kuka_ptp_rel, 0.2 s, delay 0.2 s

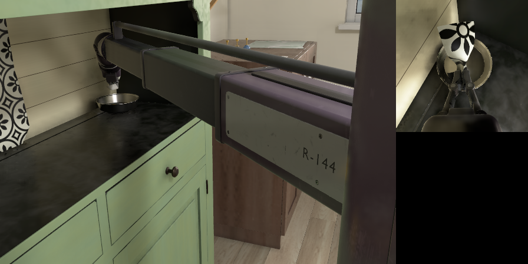R joints -4 309 309 -15 -52 -157, 1267 42 97, 62 -16 -77, -25 -97 0, 2. Torso joints 607. Camera -110 292 402, 88 -35 -33, -38 -93 -3

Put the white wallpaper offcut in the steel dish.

PTP_REL {A1 0.01, A2 0.0, A3 0.0, A4 0.09, A5 -0.12, A6 -0.05}
GRIP(4.8)
SET_torso({t1 -19.4})
